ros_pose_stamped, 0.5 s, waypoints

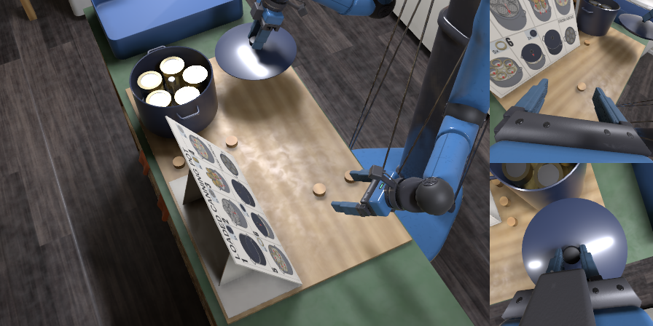R 396 -293 171, 41 -11 -91, -24 -97 0, 33. L 460 254 160, 40 -72 -57, -87 -49 1, 86. Base. Camera 941 781 1288, -23 -53 -82, -87 48 -6
right_pose: {position: {x: 0.3964, y: -0.2928, z: 0.1709}, orientation: {x: 0.969, y: -0.119, z: 0.215, w: 0.028}}
right_gripper: {position: 0.0331}
left_pose: {position: {x: 0.4601, y: 0.2535, z: 0.1599}, orientation: {x: 0.765, y: -0.446, z: 0.399, w: 0.238}}
left_gripper: {position: 0.0859}
base: {forward: 0.0000, left: 0.0000, turn_left: 0.000}

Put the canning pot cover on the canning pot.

right_pose: {position: {x: 0.4677, y: -0.2940, z: 0.2178}, orientation: {x: 0.968, y: -0.111, z: 0.222, w: 0.026}}
right_gripper: {position: 0.0004}
left_pose: {position: {x: 0.4603, y: 0.2533, z: 0.1596}, orientation: {x: 0.765, y: -0.446, z: 0.399, w: 0.237}}
base: {forward: 0.0000, left: -0.0002, turn_left: 0.000}
